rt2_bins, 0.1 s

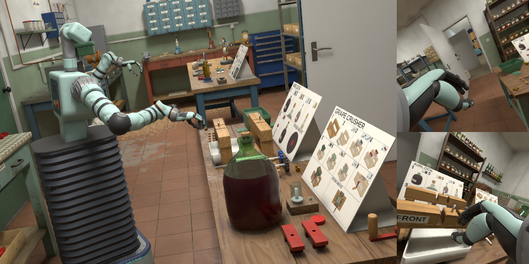R 478 -453 915, 57 -11 -81, 39 -84 39, 26, tips 13 20 105, 20 59 105, 5 58 106. L 489 324 1121, 31 -40 -86, -92 8 -37, 19, tips 13 -23 105, 20 -55 105, 5 -55 105. Base. Camera -321 -2102 1409, 41 87 -27, 87 -46 -15

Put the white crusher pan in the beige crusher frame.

0 126 128 114 138 120 126 173 128 128 128 128 128 128 128 128 128 128 128 128 128 128 128 194 128 128 128 128 128 128 128 128 128 128 128 128
